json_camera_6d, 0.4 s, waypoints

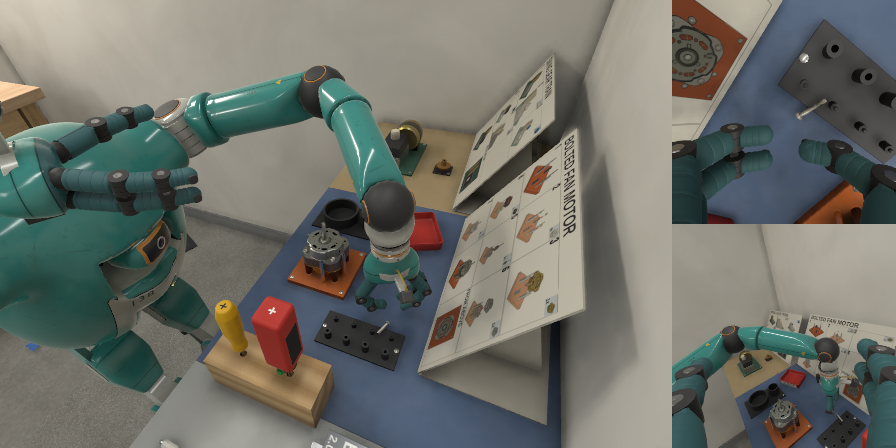R -185 -80 375, 82 -35 46, 56 63 -53, 126, tips 0 -75 146, 12 74 147, -12 74 147. L 104 148 655, 14 74 66, -98 20 -3, 20, tips 0 20 129, 12 -17 131, -12 -17 131. Base. Camera 1387, -6 -75 -66
{"right": {"position": [-0.185, -0.080, 0.375], "rotation": [0.104, -0.694, -0.712, 0.564, 0.631, -0.533], "gripper": 0.126, "thumb": [0.000, -0.075, 0.146], "index": [0.012, 0.074, 0.147], "middle": [-0.012, 0.074, 0.147]}, "left": {"position": [0.104, 0.148, 0.655], "rotation": [0.154, 0.645, -0.749, -0.979, 0.203, -0.026], "gripper": 0.020, "thumb": [0.000, 0.020, 0.129], "index": [0.012, -0.017, 0.131], "middle": [-0.012, -0.017, 0.131]}, "base": [0.000, 0.000, 0.000]}

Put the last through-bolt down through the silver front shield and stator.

{"right": {"position": [-0.185, -0.080, 0.374], "rotation": [0.104, -0.694, -0.713, 0.564, 0.631, -0.533], "gripper": 0.126, "thumb": [0.000, -0.075, 0.146], "index": [0.012, 0.074, 0.147], "middle": [-0.012, 0.074, 0.147]}, "left": {"position": [0.094, 0.162, 0.654], "rotation": [-0.080, 0.663, -0.744, -0.995, -0.006, 0.103], "gripper": 0.015, "thumb": [0.000, 0.018, 0.128], "index": [0.012, -0.014, 0.130], "middle": [-0.012, -0.014, 0.129]}, "base": [0.000, 0.000, 0.000]}
